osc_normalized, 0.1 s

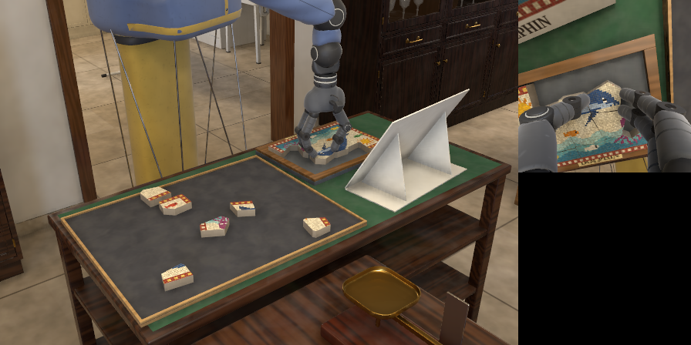R 747 -275 53, 0 0 -100, -60 -80 0, 47, tips 0 -36 176, 15 34 178, -15 34 178. Camera 1422 -1536 710, -51 73 -46, 82 57 -2

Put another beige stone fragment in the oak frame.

[0.004, -0.005, 0.031, 0.000, 0.000, 0.000, 0.38, 0.000, 0.000, 0.000, 0.000, 0.000, 0.000, 0.000, 0.000, 0.000]
